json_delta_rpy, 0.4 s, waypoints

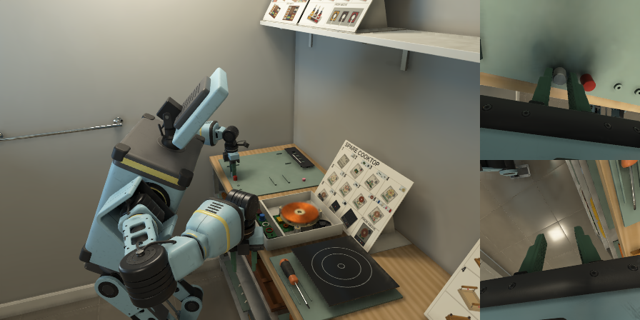R 352 -309 151, -1 1 -100, 100 5 -1, 44. L 273 532 32, 1 0 -100, 32 -95 0, 24. Base. Camera 395 -1115 855, -5 91 -42, 100 3 -4

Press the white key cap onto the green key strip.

{"right": {"position": {"x": 0.2, "y": 0.4, "z": 0.0}, "rotation": {"roll": 0.0, "pitch": 0.0, "yaw": 0.3}}, "left": {"position": {"x": 0.1, "y": -0.1, "z": 7.9}, "rotation": {"roll": 0.2, "pitch": 0.4, "yaw": -0.7}, "grip": 0.00}, "base": {"forward": 0.1, "left": 0.5, "turn_left": 0.0}}
